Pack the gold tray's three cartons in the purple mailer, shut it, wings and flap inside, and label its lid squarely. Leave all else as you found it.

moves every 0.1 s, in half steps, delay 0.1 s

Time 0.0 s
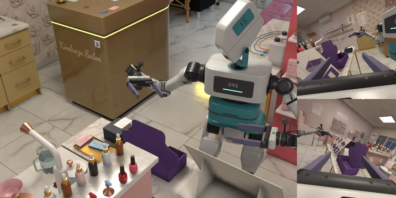C532 R494751654539507408411476461128e514796748 L590760585408507538538515591128e697793605

hold
R500496500 L500496500
R500486500e500486500 L500486500e500486500
R500474500e502472501 L500474500e500472500
R500462500e500462500 L500462500e500462500
R500452500e496456499 L500452500e499458497
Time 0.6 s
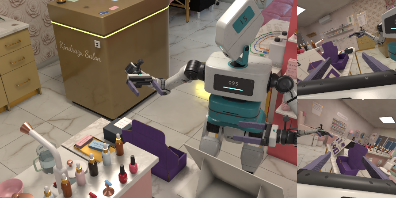C532 R494747654539507408411476461128e514793748 L590755585408507538539515591128e697790605

R500448500e494454500 L500448500e499454496
R500454500e498458499 L500454500e501456498
R500460500e500460500 L500460500e500458500
R500460500e502460501 L500460500e500460500
R500460500e500460500 L500460500e500460500
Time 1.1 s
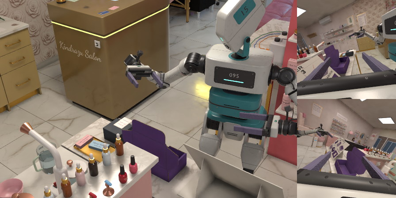C532 R494734654539507408411476461128e513781747 L590743585408507538539515591128e697778605

R500460500e500460500 L500460500e500460500
R500460500e500460500 L500460500e500460500
R500462500e502460501 L500462500e499462502
R500462500e502460501 L500460500e499460502
R500460500e502460501 L500460500e500460500
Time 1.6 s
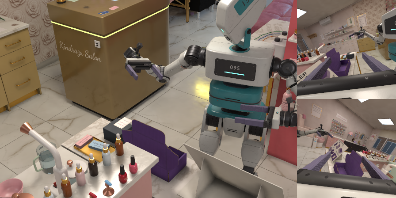C532 R494723654539507408411476461128e513770748 L590732585408507538539515591128e697767605

R500460500e500460500 L500460500e500460500
R500464500e503462499 L500466500e501462503
R500474500e509468499 L500474500e502466505
R500488500e506482500 L500486500
hold
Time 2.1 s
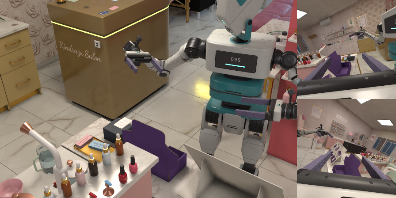C532 R494714654539507408411476461128e514760747 L590723585408507538538515591128e697757605

hold
hold
hold
L500500500
B500500497
B500500491
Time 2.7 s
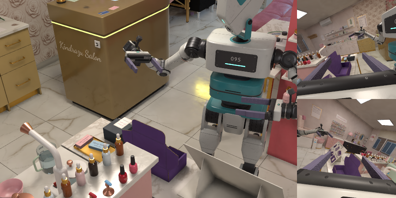C532 R493714654538507408411476461128e514759748 L590723585408507538539515591128e697756605

B500500482
B500500473
R499498502 B500500464
L497500501 B500500457
R499500502 B500500450
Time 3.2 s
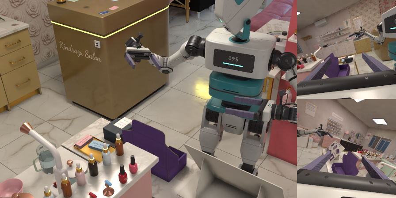C532 R490714666529507405408476470128e519759755 L579723588412507547547515587128e690756599

B500500443
B500500436
B500500431
B500500427
B500500424
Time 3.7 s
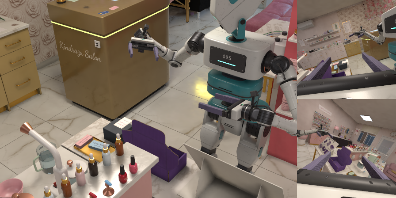C532 R488714696506507400403476492128e535759775 L555723599425507566566515573128e667756585

B500500421
R502500501 B500500419
L499498502500500500500 B500500418
B500500418
L500500500 B500500419
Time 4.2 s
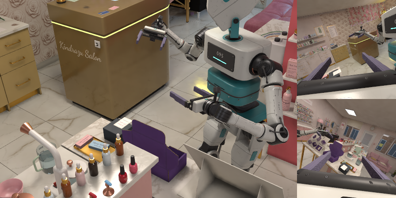C532 R495714735476507403405476522128e563760795 L530723622449507586585515550128e632756574

B500500422
B500500425
B500500428
B500500432
B500500438
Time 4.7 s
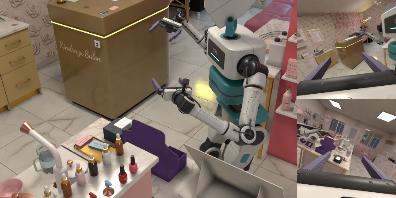C532 R512714767449507414416476548128e595760806 L513723649475507597596515523128e597756574

B500500445
R498500499 L501500498 B500500451
B500500458
B500500466
B500500475
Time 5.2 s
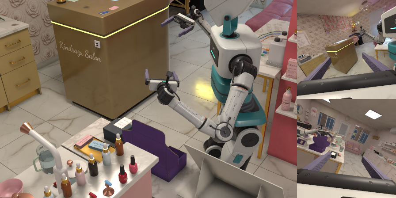C532 R527714786434507425426476563128e619759808 L506723669494507600599515505128e573756581

R499498497 L501500498 B500500484
B500500492
R499500497 L499500497 B505500498
B518500500
B533500501
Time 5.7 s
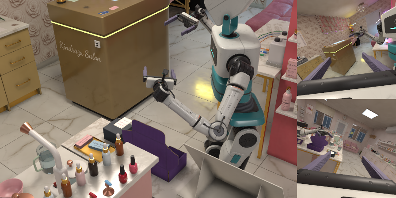C532 R530714789431507428429476566128e624759808 L505723673498507600599516501128e567756583

B546500500
B554500500
L500500500 B556500500
B553500500
B545500500
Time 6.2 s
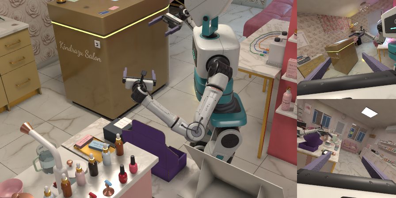C532 R503714789431507428429476566128e600759808 L477723673498507600599515501128e543756583

B533500500
B517500500
B504500502
B499500509
B499500519
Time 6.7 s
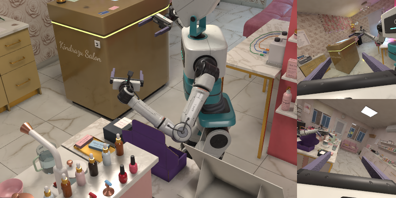C532 R490714789432507427428476565128e584759808 L466723673498507600599515501128e527756583

B500500529
R496500499 L499502497 B500500538
B500500546
B500500554
B501500561
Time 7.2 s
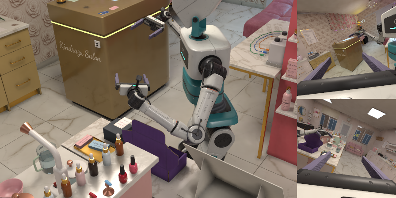C532 R478714776442507419420476555128e571759808 L470723658484507598598515515128e542756578

R501500498 B501500568
L501500498 B500500572
B500500576
R500500500 L500498500500498500500 B500500579
L500500500 B500500580
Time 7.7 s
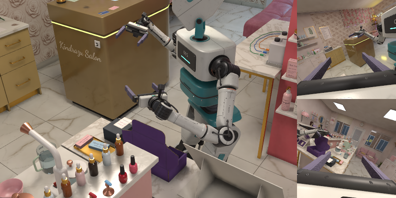C532 R460714747466507406408476532128e541759803 L483723631458507590590515541128e572756573

L500500500500500500500 B500500580
R500500500500500500500 B500500579
R500500500 B500500576
B500500573
B500500568
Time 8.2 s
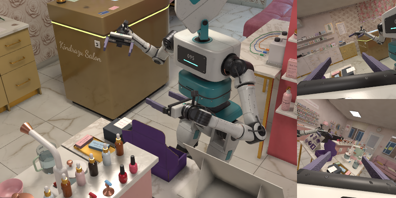C532 R449714710495507400403476503128e510759788 L506723606433507574574515566128e609756578

B500500562
B500500555
R499500502 L499500502 B500500548
B500500540
R499500502 B500500531
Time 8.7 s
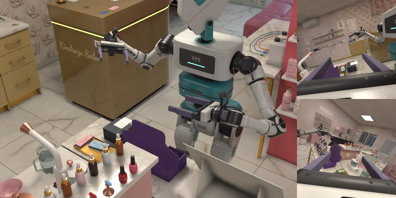C532 R448714683517507402405476482128e490759771 L526723593419507558558515580128e634756588

R499500502 L497500501 B500500521
B500500511
R499500504 L497500501500502500500
hold
hold
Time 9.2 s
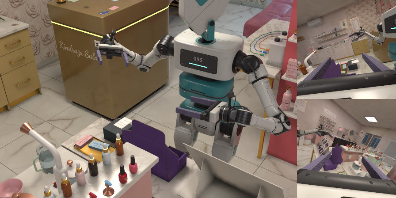C532 R449714677522507403406476477128e485759765 L531723591416507554554515583128e640756592

hold
R501514485505506498496 L503502497499500497500
R499532468511514493488 L506504496499500497494
R499552449519522490500 L509504493498500495500
R499570434524530485491 L510506491498500493489
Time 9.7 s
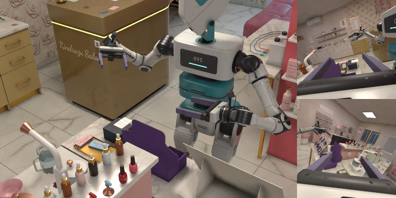C532 R448718672515512402403480483116e487760766 L532723591416509554555515582128e641756592

R498580425527534484500 L513508488497502490500
R498582423528536482491 L516510486495502490493
R500582423530536483500 L516512485496502488500
R503582427529536485491 L519514482495502485492
R503580427527534484500 L522514480493500485500
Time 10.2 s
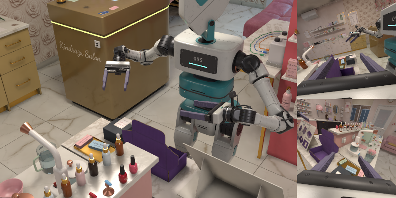C532 R448740652489537408401497511089e488753772 L535726587418519555557512581102e642752589

R504576431525534484491 L522514480495500485491
R500558447521528489500 L519512483497502486500
R500538466515518493500e426448458 L513508488497502490500
R499530474511514493500e439448463 L510506491496500492500
R501530475511514493500 L509506493496500494500
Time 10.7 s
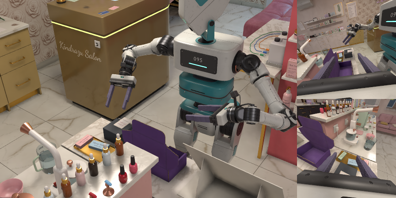C532 R449756637473555421406504535080e465739764 L540729582422530554559509580093e644746586

R498530476510514495500e456476452 L510506491498500495500
R496532475511514493491e472520441 L510508491498502493491
R500536470512516491500e487564425 L512508491497502490500
R504540465513516492500 L513506488497500490500
R505542462515516493500 L513508488497500490500
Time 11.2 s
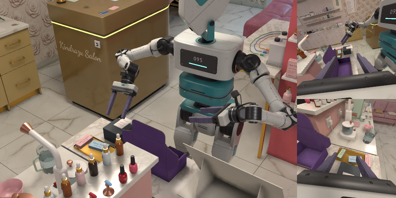C532 R448765630466565432413505548080e455740749 L543731580425537554560507579084e644744585

R506550455519522490483 L516510485495502490492
R506566443523528485500 L521514482494502487500
R509574435525532484493e518540356 L523514478495502485493
R511572436527532484500e507502369 L522512480495502485500
R508556450521526489497e498480399 L519510483494500487496
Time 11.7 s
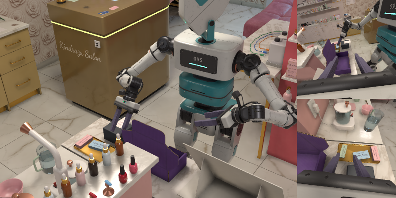C532 R450782615462581456428503569055e457757715 L548734575430548553562504578069e644739583

R505538468513516492500e495476438 L517510487496500488500
R504522484506508496500e496484471 L514508490497502490496
L512506490496500492500
L509506493498500495500
R499500502500500500500 L506504496499500496500
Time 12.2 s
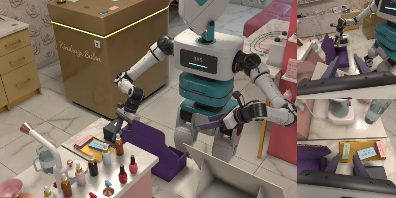C532 R451789608461586468436500577052e457753699 L552736572435556552563501578061e644736581

L503502497
hold
hold
hold
R494516494e493492502
R488532487500498500500e490486503
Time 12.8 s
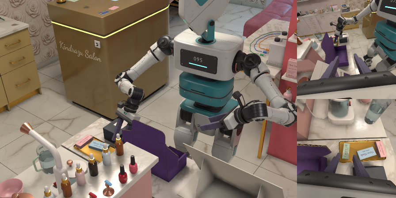C532 R451789609461586468436500577052e457753699 L553737571436557552563500578061e644735581

R484540486500496500500e494494504
R486542486
R489540490
R494534494
R497528497500498500500
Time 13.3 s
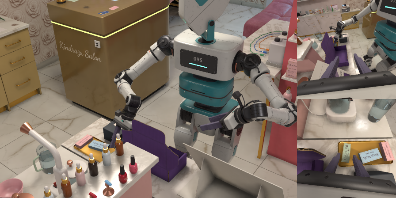C532 R447799605462587467435500576052e456752700 L553737571436557552563500578061e644735581

R497524497
hold
R498504499
R500502500500500500476
hold
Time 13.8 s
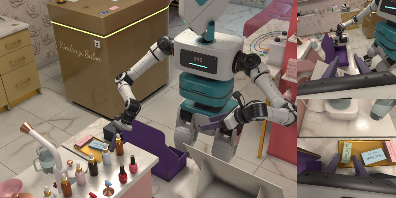C532 R447804605462587467434500575052e457753700 L553736571436557552563500578061e644735581

hold
hold
R498500499
hold
hold
R500500500498500499493
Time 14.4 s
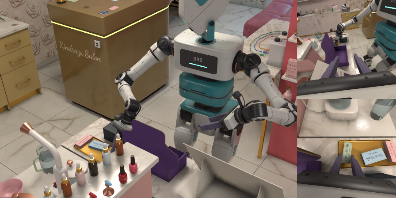C532 R447804605462587467434500575033e457753700 L553737571436557552563500578061e644735581

R500500500498500499504
R500500500500500500500
hold
hold
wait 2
R500480500
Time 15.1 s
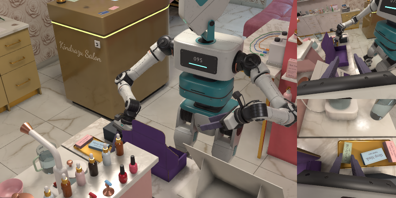C532 R447804605462587467434500575033e457753700 L553737571436557552563500578061e644735581

R500456500
R501432503
R506420506
R515412516500496500500
R526414529500492500500
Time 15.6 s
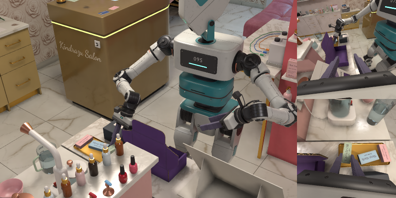C532 R447791605462586466434500575033e455749699 L553737571436557552563500578061e644735581

R544432544502488501500e479470518
R562456552503488499500e478470524
R576480549501488498500e483474517 L500500500498500499500
R584494533501490498500e491480497
R588504504503492499500e499478461
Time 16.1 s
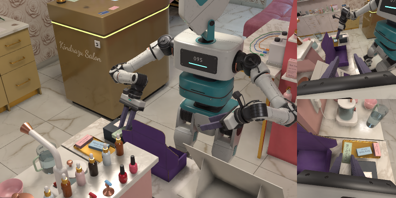C532 R461775616466586462427501568033e449742703 L553737571436557551563500578061e644735581

R590506475503494499500e506470430
R587508453e514462409
R586508438500498500500e526460399
R587508431e539466399
R587508431e549472405
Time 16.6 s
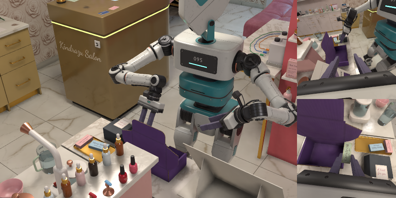C532 R484777608467587462424499565033e452733684 L553737571436558551563500578061e644735581

R587508431499496497500e556482416
R587506431e560476422
R581506436e564480430
R572506441498498499500
R554504458
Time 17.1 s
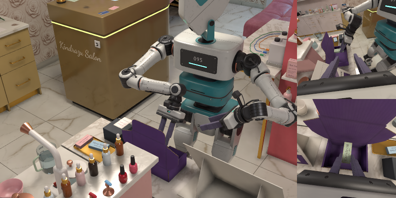C532 R507779590468587462423500564033e468727660 L553736571436558551563500578061e644735581

R532502476
R514502490
R503502497
hold
hold
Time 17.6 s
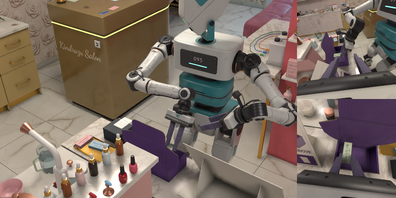C532 R515780583469587461422500563033e476727654 L553736571436558551563500578061e644735581

hold
R498516495
R495532490500498500500
R495548490
R498556495
R501560498
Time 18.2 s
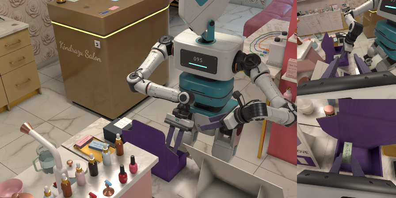C532 R514784582469587461422500563033e477730655 L553737571436558551563500578061e644735581

R501558498
R501554498
R503546499
R505536498
R505526498500500500510
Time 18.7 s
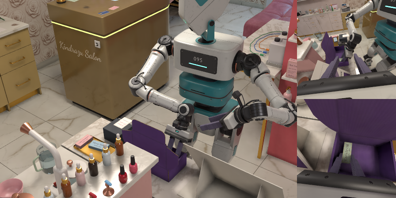C532 R515801581469587461422500562033e479737656 L553737571436558551563500578061e644735581

R503514499500500500505
hold
hold
hold
hold
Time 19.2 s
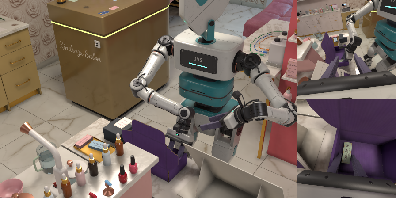C532 R515805580469587461422500562038e480738656 L553736571436558551563500578061e644735581

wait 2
R500480500
R502458501
R504432508
R504414518
R497410526502496501500
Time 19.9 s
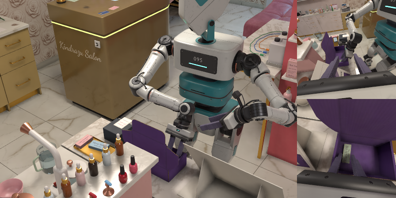C532 R516796581469587461422500562038e478735655 L553737571436558551563500578061e644735581

R485420535503492499500
R456446546505486498500
R429474555510478497500
R412488560510474497500
R408492560510472497500
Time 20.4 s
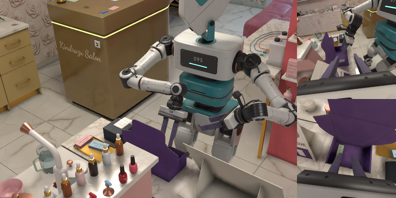C532 R507778592475588460415500553038e464727664 L553736571436557551563500578061e644735581

R407492562510472497500
R409492563510474497500e434474612
R409492563510474497500
R408492560510472497500
R408494554510468497500
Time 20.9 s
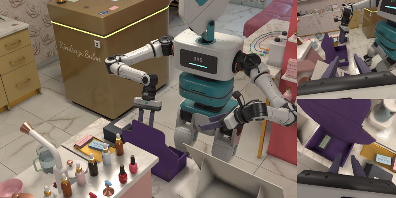C532 R483776609487592462405499530038e445721694 L553736571436557551563500578061e644735581

R408496548508462496500
R407500541505454498500
R406502532504448501500
R406504525502442501500
R406506519502438501500
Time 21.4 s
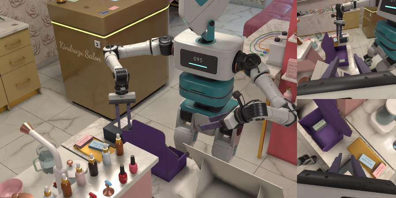C532 R457775622503594466400500492038e441718718 L553736571436558551563500578061e644735581

R407508517499436502500
R408512518499434502508
R412520513499434502500
R420532505499436502525
R435548498499440502500
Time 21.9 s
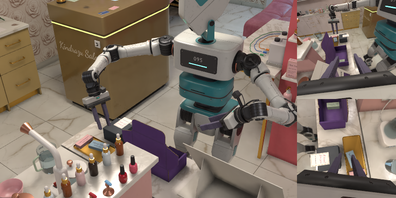C532 R432778627522594474422501437046e441718716 L553736571436558551563500578061e644735581

R450556490501446503505
R467546490501460504500
R481528493501476504500
R490514498
R496504501501498503500
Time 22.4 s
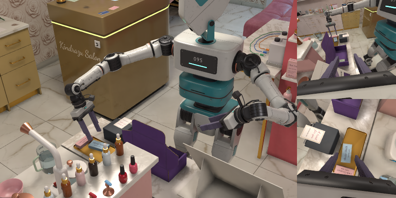C532 R421789625531594485455500411068e444722696 L553737571436558551563500578061e644735581

hold
hold
hold
R505516498500500500496
R511532493500500500492
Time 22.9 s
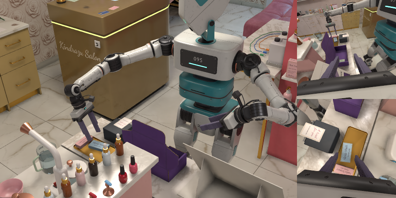C532 R420790625530594485456500410068e445722695 L553736571436558551563500578061e644735581

R513544492
R513546492
R512540496500498500500
R508532496
R505528498
